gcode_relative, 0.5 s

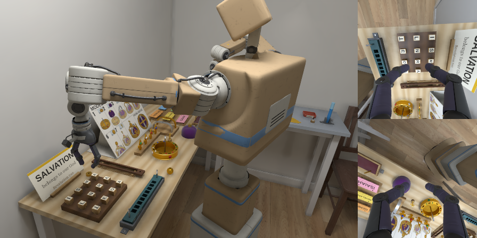R 323 -280 219, 0 0 -100, -77 63 0, 34, tips 0 -26 146, 0 25 147. L 368 468 191, 0 0 -100, 93 37 0, 34, tips 0 25 146, 0 -25 146. Base. Camera -356 808 725, 59 -69 -42, -75 -66 4

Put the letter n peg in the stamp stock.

T1 G91 G1 X0.0 Y0.0 Z0.0 A0.0 B0.0 C0.0 S33.8
T2 G91 G1 X0.4 Y0.6 Z-81.0 A0.0 B0.0 C0.0 S34.1
